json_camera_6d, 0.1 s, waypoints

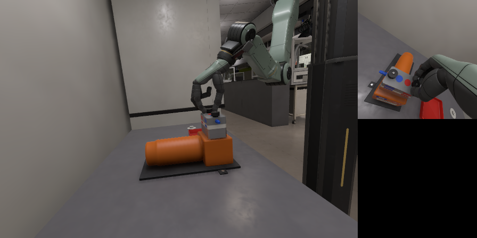R 106 -40 568, 11 97 20, -99 8 11, 18, tips 21 38 148, 30 75 150, 8 74 149, -14 49 77. Camera 260, -10 -98 -19
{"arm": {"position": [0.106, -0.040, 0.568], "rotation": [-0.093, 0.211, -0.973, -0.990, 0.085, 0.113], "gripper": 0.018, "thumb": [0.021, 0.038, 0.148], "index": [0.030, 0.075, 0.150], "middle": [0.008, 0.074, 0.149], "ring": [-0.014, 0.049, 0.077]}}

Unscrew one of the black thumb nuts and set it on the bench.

{"arm": {"position": [0.106, -0.040, 0.569], "rotation": [0.479, 0.126, -0.869, -0.872, 0.181, -0.455], "gripper": 0.003, "thumb": [0.022, 0.059, 0.141], "index": [0.029, 0.062, 0.146], "middle": [0.007, 0.065, 0.145], "ring": [-0.014, 0.049, 0.072]}}
